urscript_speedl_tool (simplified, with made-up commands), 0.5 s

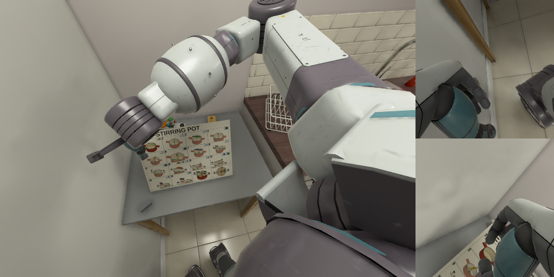R -249 428 296, -4 100 3, -64 -5 77, 16, tips 24 33 133, 26 84 135, 8 55 93. L -202 974 -176, 27 89 -36, 53 -45 -72, 30, tips 21 -33 153, 30 -83 154, 6 -83 155. Base. Head -36 51. Camera 1534, 0 78 63, 100 0 0

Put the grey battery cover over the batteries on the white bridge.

right: speedl(in_tool([0.086, -0.075, 0.209, 0.00, 0.00, 0.00]), a=5)
right: rq_move(221)
right: set_thumb([0.000, 0.000, 0.000])
right: set_index([0.000, 0.000, 0.000])
right: set_middle([0.000, 0.000, 0.000])
left: speedl(in_tool([0.000, 0.000, 0.000, 0.00, 0.00, 0.00]), a=5)
left: rq_move(191)
left: set_thumb([0.000, 0.000, 0.000])
left: set_index([0.000, 0.000, 0.000])
left: set_middle([0.000, 0.000, 0.000])
set_base([0.000, 0.000, 0.000])
set_head([0.00, 0.00])
